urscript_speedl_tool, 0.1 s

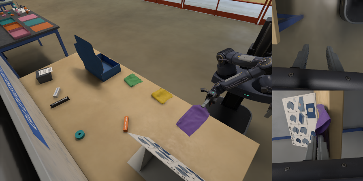R 408 849 674, -72 7 -69, 5 100 5, 2. L 717 763 537, 0 100 0, 71 0 70, 36. Base. Camera 1675, -4 70 71, 100 6 0

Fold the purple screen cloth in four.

speedl(in_tool([-0.001, -0.088, -0.012, -0.27, 0.00, -0.01]), a=5) # right
rq_move(255) # right
speedl(in_tool([0.000, 0.000, 0.000, 0.00, 0.00, 0.00]), a=5) # left
rq_move(173) # left
set_base([0.000, 0.000, 0.00])
